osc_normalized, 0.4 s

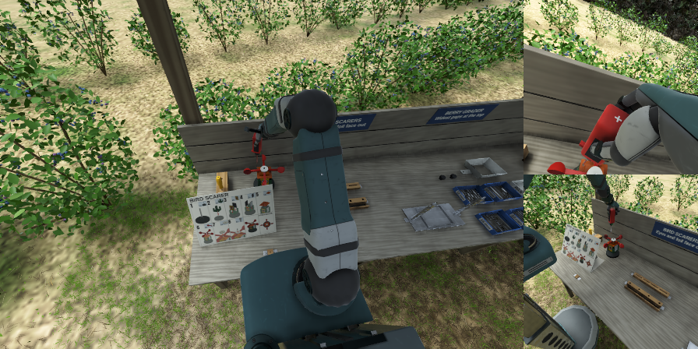R 713 59 394, 13 31 -94, 93 -37 1, 35, tips 17 21 124, 21 71 125, 5 72 125. Base. Camera 13 160 1051, 59 -10 -80, -17 -98 0

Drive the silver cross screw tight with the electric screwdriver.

[-0.038, -0.179, -0.071, -0.025, 0.016, -0.051, 0.57, 0.000, 0.000, 0.000, 0.000, 0.000, 0.000, 0.000, 0.000, 0.000, 0.000, 0.000, 0.000]
